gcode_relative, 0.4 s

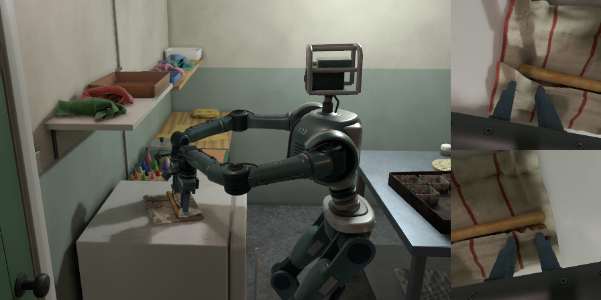R 608 -87 45, 11 4 -99, 34 -94 0, 30. L 550 77 42, 10 4 -99, 33 -94 0, 30. Base. Camera 320 1575 773, 5 -95 -32, -100 -5 0

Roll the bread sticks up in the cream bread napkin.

T1 G91 G1 X-0.1 Y0.0 Z-1.2
T2 G91 G1 X0.1 Y-0.5 Z-0.4
